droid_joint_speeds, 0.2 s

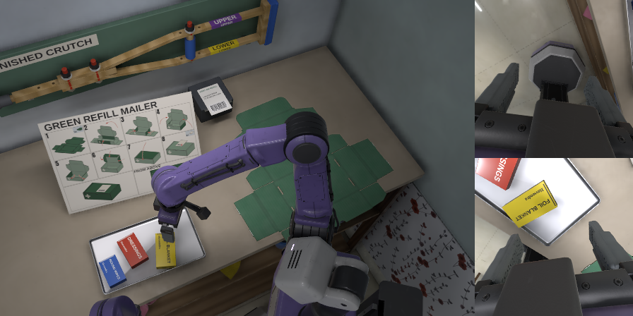R joints 170 14 11 120 -2 -63 37, 423 -221 931, 0 0 -100, 0 -100 0, 94. L joints 151 21 43 108 -14 -80 73, 440 98 959, 0 0 -100, 0 -100 0, 94. Torso joints 625. Base. Camera 229 254 2110, 5 -52 -85, -97 -21 7

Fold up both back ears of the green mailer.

[0.01, 0.00, 0.00, 0.01, -0.01, 0.00, 0.00, 0.00, 0.01, 0.00, 0.00, 0.01, 0.00, 0.00, 0.00, 0.00, 0.000, -0.021, 0.001, -0.53]
